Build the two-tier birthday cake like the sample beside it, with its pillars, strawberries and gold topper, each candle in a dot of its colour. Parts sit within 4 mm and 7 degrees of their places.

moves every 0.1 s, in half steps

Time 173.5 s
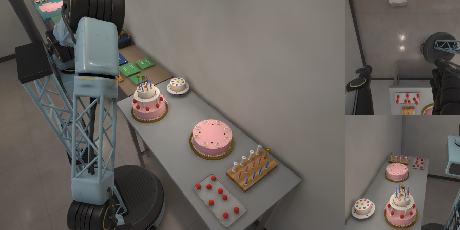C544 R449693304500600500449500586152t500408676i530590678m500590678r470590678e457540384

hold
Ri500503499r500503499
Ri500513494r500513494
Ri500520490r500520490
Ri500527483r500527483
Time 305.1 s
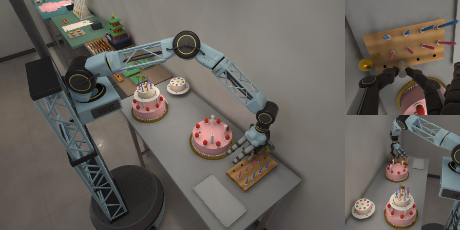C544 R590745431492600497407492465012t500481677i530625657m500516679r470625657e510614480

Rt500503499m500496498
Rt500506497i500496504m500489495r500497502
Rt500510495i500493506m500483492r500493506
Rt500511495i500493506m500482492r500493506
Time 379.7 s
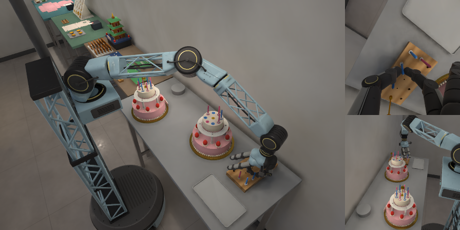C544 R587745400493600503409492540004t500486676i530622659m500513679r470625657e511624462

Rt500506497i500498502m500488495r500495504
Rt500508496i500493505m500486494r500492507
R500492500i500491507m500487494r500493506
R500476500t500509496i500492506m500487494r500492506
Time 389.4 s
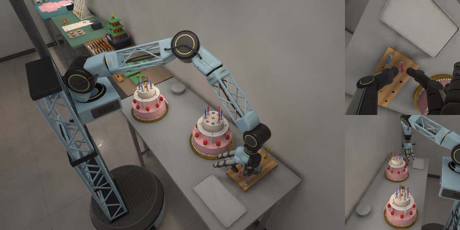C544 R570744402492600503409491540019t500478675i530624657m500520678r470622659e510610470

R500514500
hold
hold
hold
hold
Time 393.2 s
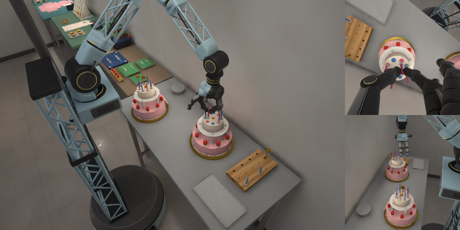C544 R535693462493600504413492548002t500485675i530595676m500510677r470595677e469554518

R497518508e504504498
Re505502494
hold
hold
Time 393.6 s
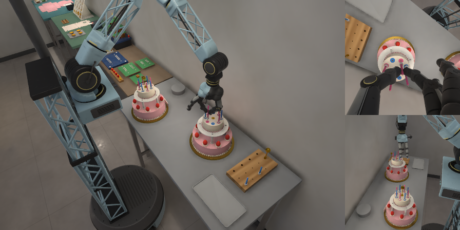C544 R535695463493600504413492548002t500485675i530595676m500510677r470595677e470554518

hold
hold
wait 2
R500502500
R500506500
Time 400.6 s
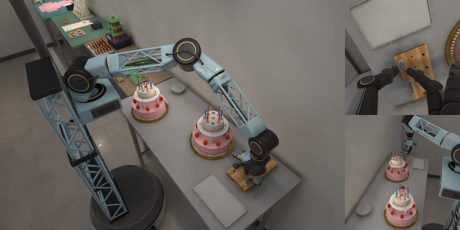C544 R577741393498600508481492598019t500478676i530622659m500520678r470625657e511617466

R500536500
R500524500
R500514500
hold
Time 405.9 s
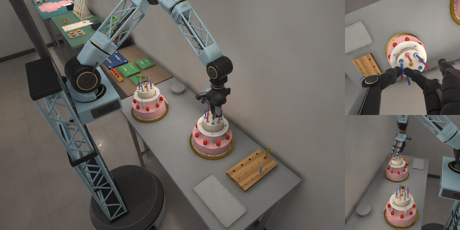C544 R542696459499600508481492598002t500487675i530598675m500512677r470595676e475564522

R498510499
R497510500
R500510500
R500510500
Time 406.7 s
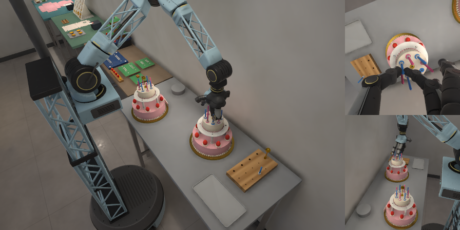C544 R541700458498600508481492598002t500487675i530598675m500512677r470595676e477565522

hold
R501504498
hold
hold
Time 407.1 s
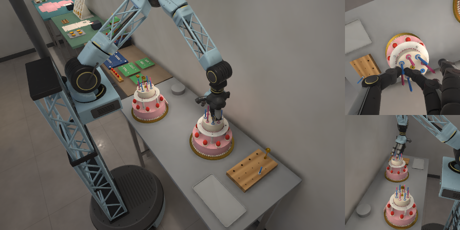C544 R541701458499600508481492598002t500487675i530598675m500512677r470595676e478566522

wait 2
Rt500504498m500494498
Rt500499500m500499500
Rm500501500
hold
Rt500499500m500501500
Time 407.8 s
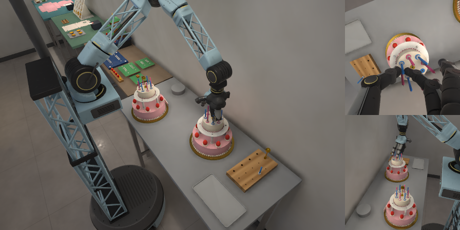C544 R541701458499600508481492598006t500485676i530598675m500514678r470595676e478566522

hold
Rt500494500i500502499m500505500r500502499
Rt500493500i500514492m500507500r500515492
Ri500516490m500505500r500517491
Ri500514491r500516490
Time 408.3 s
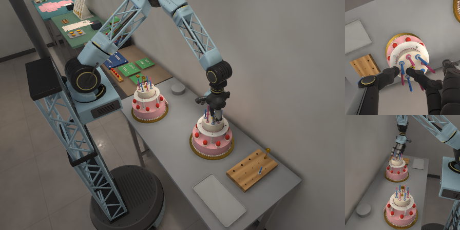C544 R542702458499600508481492598017t500479676i530609669m500520678r470606670e478566522

Ri500511492r500515489
Ri500510492r500513491
hold
Ri500505496r500505496
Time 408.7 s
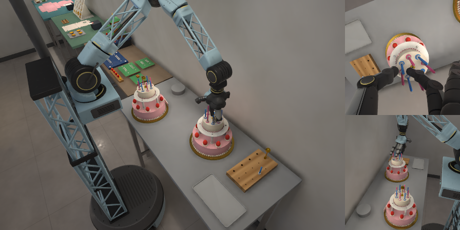C544 R542702458499600508481492598019t500478676i530622660m500520678r470623659e478566522

R500492500
R500476500i500502498
R505460497
R515448487
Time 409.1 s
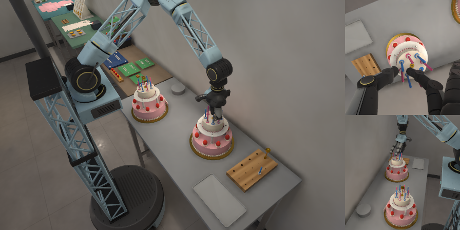C544 R542697458499600508481492598019t500478676i530622659m500520678r470624657e476564522

R536454467i500503497
R561472441
R579492428
R587506421
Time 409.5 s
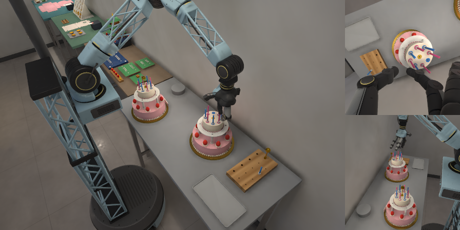C544 R552691448498600508481492598019t500478676i530622659m500520678r470624657e482567515

R584516421
R582522422
R583528423
R584536426
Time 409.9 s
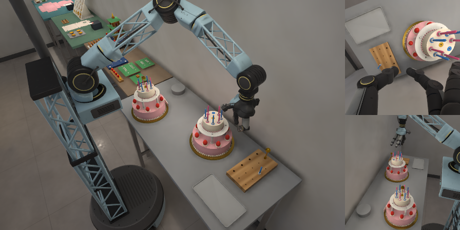C544 R569695433497600508481492598019t500478676i530622659m500520678r470624657e495580501

R581544426
R577552428
R573560433
R569570437
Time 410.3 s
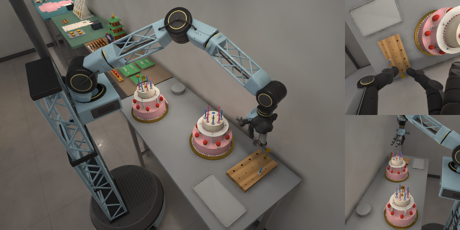C544 R585705419497600508481492598019t500478676i530622659m500520678r470624657e505597485

R562582444
R553592452
R539594467
R522584482
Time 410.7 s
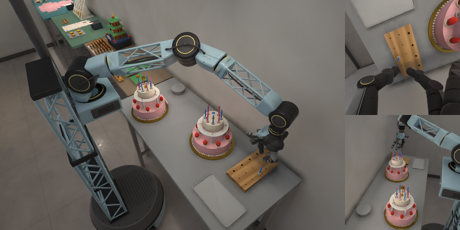C544 R596722409497600508481491598019t500478676i530622659m500520678r470624657e511616470

R511564493
R504542498e502520491
R501522498
hold
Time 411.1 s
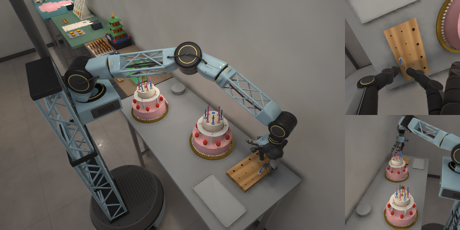C544 R597732407498600508481492598019t500478676i530622659m500520678r470624657e512622467

hold
R500500503
hold
hold
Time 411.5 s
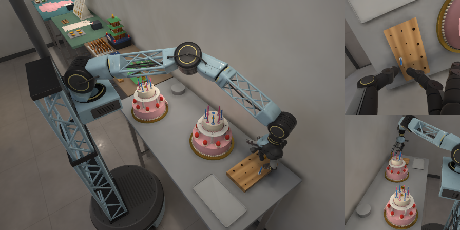C544 R597732408498600508481492598019t500478676i530622659m500520678r470624657e512622467

hold
R500512500
R500528500
R497546500
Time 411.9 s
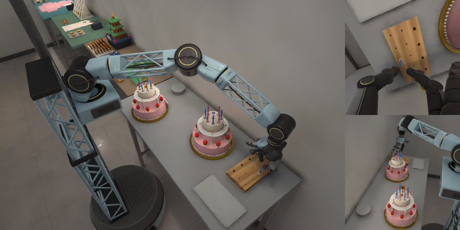C544 R597736408498600508481492598019t500478676i530622659m500520678r470624657e512624467

R500550500
R500548500
R500538500
R500526500
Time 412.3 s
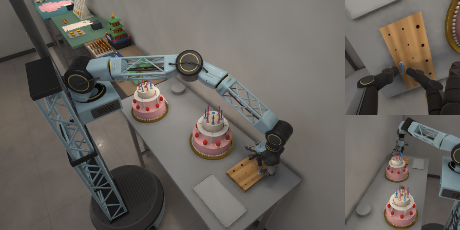C544 R597744408498600508481492598019t500478676i530622659m500520678r470624657e512630465

R500516500
R500506500
hold
hold
hold
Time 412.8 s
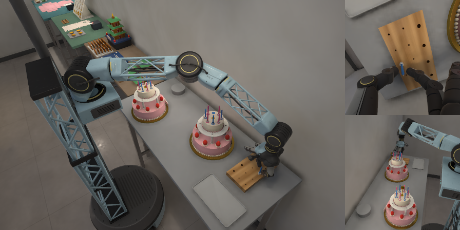C544 R597746408498600508481492598019t500478676i530622659m500520678r470624657e512632465

hold
Rt500502500i500503497m500499500
Rt500505500m500496500
hold
Rt500505500i500503497m500496500
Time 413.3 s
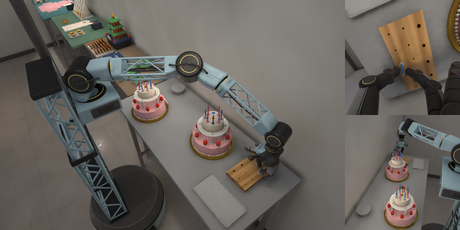C544 R597746408498600508481492598011t500482676i530622660m500517678r470624657e512632465

Rt500505500m500496500
Rt500505500m500496500
Rt500505500m500496500
Rt500502500m500499500
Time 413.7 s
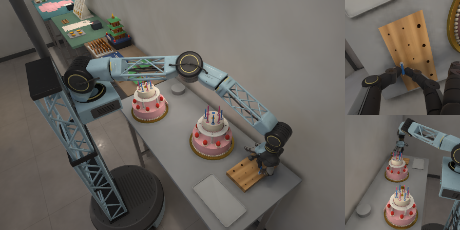C544 R597746408498600508481492598004t500486676i530621660m500514678r470624657e512632465

Rt500502499i500503497m500495498r500499501
Rt500505497i500499500m500490496r500493505
R500498500t500508496i500495504m500487494r500493506
R500484500i500494505r500492506
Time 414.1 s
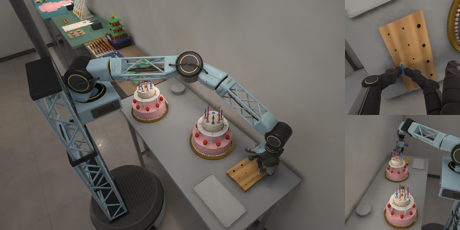C544 R597746408498600508481492598002t500487675i530615666m500512677r470619662e512632465

R496464502t500508497i500495504m500488495r500492506
R487440510i500496503r500492506
R474424523r500492505
R462412539i500497502r500492505
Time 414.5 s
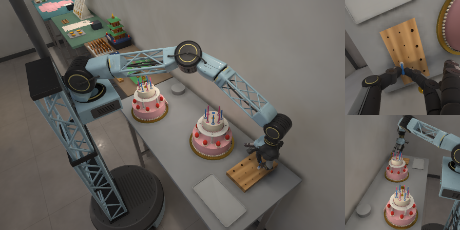C544 R594734410499600508481492598002t500487675i530610669m500512677r470609669e512622470

R449408549r500492505e481396574
R443410557r500492505e472394577
R440412560i500499500r500491504
R441416563
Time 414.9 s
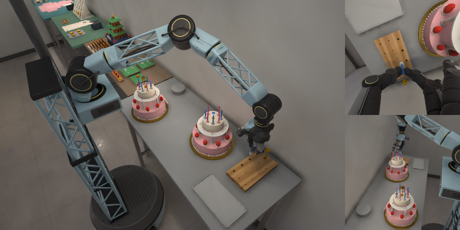C544 R583716421500600508481492598002t500487675i530607671m500512677r470598675e507601486

R441416566i500497502r500495502
R440418567i500494503
R440420570
R442424574
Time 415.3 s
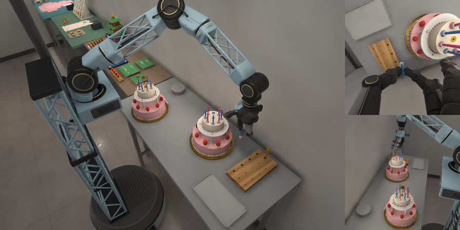C544 R571700435500600508481492598002t500487675i530601674m500512677r470595676e497584500

R444426575i500496502
R443430580i500495502
R443434582
R444438588
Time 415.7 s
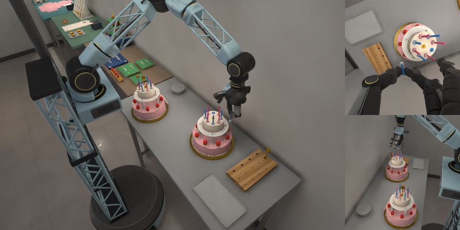C544 R560686451500600508481492598002t500487675i530596676m500512677r470595676e484569514

R444446591i500498501e426440556
R445460597
R445478599
R453516595
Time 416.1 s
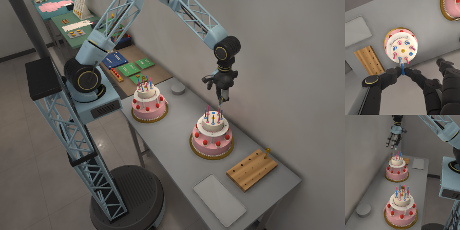C544 R550679467499600508481492598002t500487675i530595676m500512677r470595676e469558526

R463550580
R476572550
R489570524
R497554508
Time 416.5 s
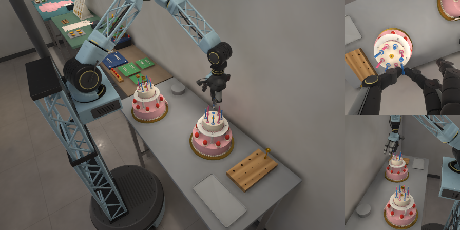C544 R544693479498600508481492598002t500487675i530595676m500512677r470595676e467562533

R499532502
R500514500
R498504499
hold
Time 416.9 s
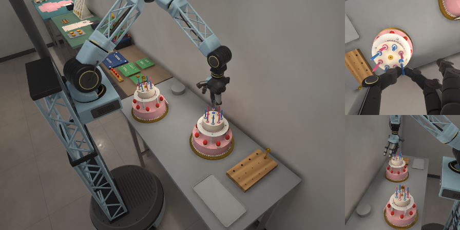C544 R544695479498600508481492598002t500487675i530595676m500512677r470595676e468564533

hold
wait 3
R500502500
R501506498
R501510498
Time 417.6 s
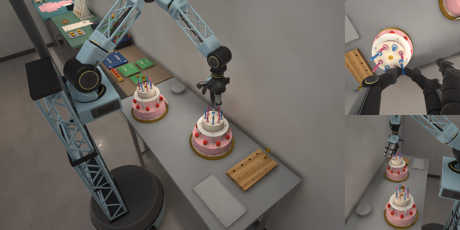C544 R544696479498600508481492598002t500487675i530595676m500512677r470595676e469564533

R501510498
R500510500
R499510502
R499510502
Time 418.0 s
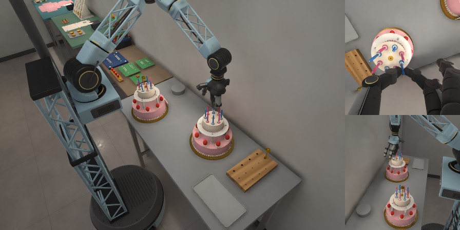C544 R544698479498600508481492598002t500487675i530595676m500512677r470595676e470565533

R500510500
R500510500
R500512500
R500510500
